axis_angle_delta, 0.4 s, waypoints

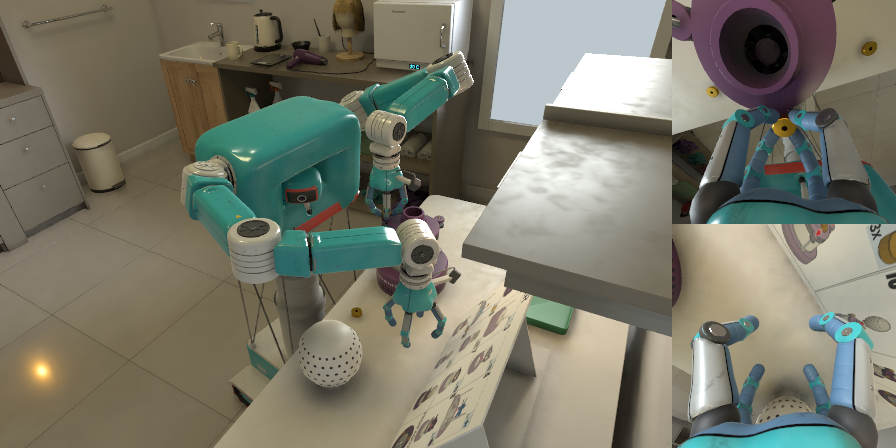R 560 -162 63, 0 0 -100, 29 -96 0, 74, tips 0 -43 123, 44 0 123, 0 44 123, -44 0 123. L 354 19 175, 1 0 -100, 61 -79 1, 19, tips 0 16 123, 16 0 122, 0 -16 122, -16 0 122. Base. Camera 945 -754 783, -59 59 -55, 74 67 -6

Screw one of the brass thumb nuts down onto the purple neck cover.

right position: 0.0 0.0 0.0; gripper: 7.4; thumb: 0.0 0.0 0.0; index: 0.1 0.0 0.0; middle: 0.0 0.0 0.0; ring: 0.0 0.0 0.0
left position: 0.0 0.0 0.1; rotation: 0.00 0.00 -1.00 52.5; gripper: 0.4; thumb: 0.0 -1.3 -0.6; index: -1.7 0.0 -1.0; middle: 0.0 1.7 -0.9; ring: 1.8 0.0 -1.0
base: 0.0 0.0 0.0
